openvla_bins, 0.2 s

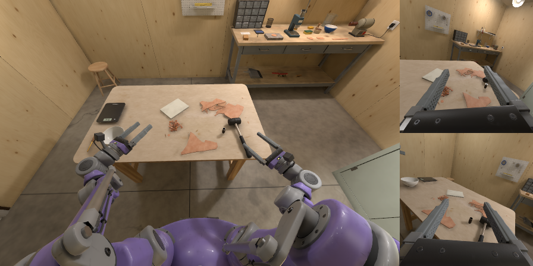R 240 33 613, -56 -60 56, 80 -56 21, 80. L -253 -31 598, 49 -67 56, 83 17 -54, 80. Camera 813, 0 -58 -81

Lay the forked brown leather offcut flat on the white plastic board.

128 129 128 128 128 128 255 128 130 128 128 128 128 255
